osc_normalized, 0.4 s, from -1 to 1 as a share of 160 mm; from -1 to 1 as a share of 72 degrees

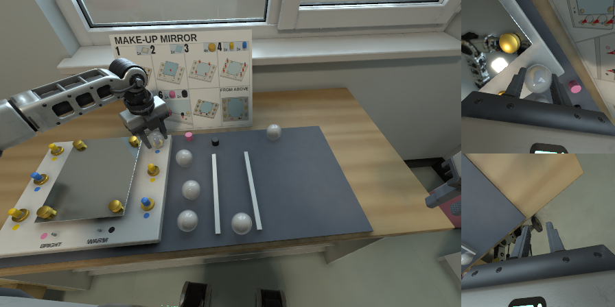R 301 -384 155, 0 0 -100, -30 -96 0, 30. L 502 263 59, 0 0 -100, 75 -66 0, 45. Base. Head 5 52. Camera 115 6 509, 61 5 -79, 8 -100 0

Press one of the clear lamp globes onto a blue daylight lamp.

[0.000, 0.000, 0.000, 0.000, 0.000, 0.000, 0.45, 0.006, 0.001, 0.013, 0.001, 0.002, 0.000, -0.13, 0.000, 0.000, 0.000, 0.000, 0.000]
